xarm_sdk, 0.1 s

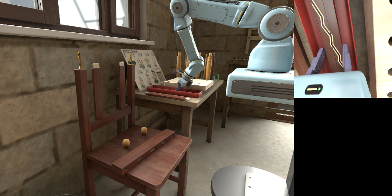R 494 -165 659, 50 0 -86, 0 -100 0, 47. Camera 115 872 892, 49 -83 -25, -86 -51 1
arm.set_servo_cartesian([494.1, -165.2, 659.0, -179.7, -30.3, -0.2])
arm.set_gripper_position(549)

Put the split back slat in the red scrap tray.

arm.set_servo_cartesian([494.4, -167.9, 666.8, -179.8, -30.3, 0.0])
arm.set_gripper_position(682)
